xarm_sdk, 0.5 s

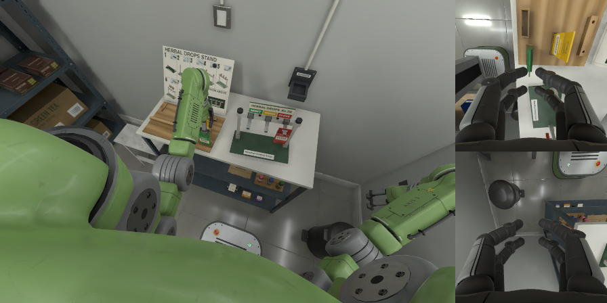R 400 -464 150, 0 0 -100, 0 100 0, 25, tips 18 -20 147, 18 20 147, -18 21 147, -18 -20 146. L 513 276 169, 2 -1 -100, 100 0 2, 12, tips 18 14 146, 18 -14 146, -18 -14 147, -18 15 147. Base. Head 19 61. Camera 95 21 793, 46 16 -87, 33 -94 0
right.set_servo_cartesian([400.1, -464.5, 149.6, -179.9, -0.2, 179.8])
right.set_gripper_position(165)
right.move_thumb(18.1, -20.2, 146.9)
right.move_index(18.4, 20.3, 146.7)
right.move_middle(-18.4, 20.7, 146.6)
right.move_ring(-18.4, -20.0, 146.5)
left.set_servo_cartesian([513.0, 275.7, 169.3, 178.8, 0.3, 90.2])
left.set_gripper_position(80)
left.move_thumb(18.4, 14.0, 146.2)
left.move_index(18.4, -13.8, 146.5)
left.move_middle(-18.4, -14.1, 146.8)
left.move_ring(-18.4, 14.5, 147.0)
base.move(0.0, 0.0, 0.0)
head.move(19.1, 60.8)

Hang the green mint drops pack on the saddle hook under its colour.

right.set_servo_cartesian([400.2, -464.6, 149.5, -179.9, -0.2, 179.8])
right.set_gripper_position(168)
right.move_thumb(18.1, -19.6, 146.2)
right.move_index(18.4, 20.6, 146.8)
right.move_middle(-18.4, 21.0, 146.7)
right.move_ring(-18.4, -20.3, 146.6)
left.set_servo_cartesian([509.9, 291.7, 158.1, 180.0, 0.1, 90.2])
left.set_gripper_position(85)
left.move_thumb(18.4, 14.7, 146.8)
left.move_index(18.4, -14.1, 146.6)
left.move_middle(-18.4, -14.4, 146.9)
left.move_ring(-18.4, 14.6, 147.0)
base.move(0.1, 0.0, 0.0)
